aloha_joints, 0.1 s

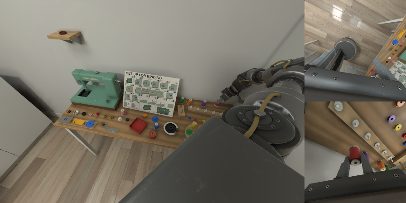R joints 73 94 -120 63 -30 26 75, 250 -823 108, 28 -2 -96, 3 100 -1, 30. L joints 152 40 -123 130 -69 41 -134, 380 280 481, 0 0 -100, 78 -62 0, 110. Torso joints 804. Base. Camera 112 -50 740, 53 -43 -73, -63 -78 0
[2.646, 0.698, -2.145, 2.276, -1.203, 0.711, -2.336, 1.00, 1.268, 1.648, -2.093, 1.092, -0.523, 0.451, 1.305, 0.27, 0.804, 0.000, 0.000, 0.000]

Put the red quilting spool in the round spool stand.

[2.646, 0.699, -2.146, 2.275, -1.204, 0.711, -2.338, 1.00, 1.141, 1.691, -1.933, 1.181, -0.575, 0.451, 1.125, 0.19, 0.804, 0.000, 0.000, 0.000]
